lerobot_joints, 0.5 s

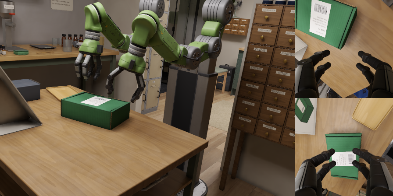R joints -13 14 53 55 60 -147 -124, 599 -78 1022, 16 5 -99, -94 -29 -17, 43, tips 18 -30 146, 18 30 147, -18 30 147, -18 -30 147. L joints 0 15 50 55 68 -143 9, 616 148 1010, 15 -19 -97, -59 77 -24, 70, tips 18 43 146, 18 -43 147, -18 -43 146, -18 42 146. Torso joints 748. Base. Camera 1255 778 1277, -74 -60 -30, -65 76 9
{"right_j1.pos": -12.7, "right_j2.pos": 14.0, "right_j3.pos": 53.0, "right_j4.pos": 55.3, "right_j5.pos": 60.4, "right_j6.pos": -147.4, "right_j7.pos": -124.3, "right_grip.pos": 34, "right_thumb_x.pos": 18.4, "right_thumb_y.pos": -29.6, "right_thumb_z.pos": 146.1, "right_index_x.pos": 18.4, "right_index_y.pos": 29.7, "right_index_z.pos": 146.8, "right_middle_x.pos": -18.4, "right_middle_y.pos": 30.2, "right_middle_z.pos": 146.7, "right_ring_x.pos": -18.4, "right_ring_y.pos": -29.7, "right_ring_z.pos": 146.6, "left_j1.pos": -0.2, "left_j2.pos": 15.4, "left_j3.pos": 49.7, "left_j4.pos": 54.8, "left_j5.pos": 68.1, "left_j6.pos": -143.2, "left_j7.pos": 9.0, "left_grip.pos": 56, "left_thumb_x.pos": 18.3, "left_thumb_y.pos": 43.1, "left_thumb_z.pos": 146.1, "left_index_x.pos": 18.4, "left_index_y.pos": -43.2, "left_index_z.pos": 146.6, "left_middle_x.pos": -18.4, "left_middle_y.pos": -42.8, "left_middle_z.pos": 146.3, "left_ring_x.pos": -18.4, "left_ring_y.pos": 42.5, "left_ring_z.pos": 146.3, "t1.pos": 748.0, "forward.pos": 0.0, "left.pos": 0.0, "turn_left.pos": 0.0}

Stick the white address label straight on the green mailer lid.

{"done": true}
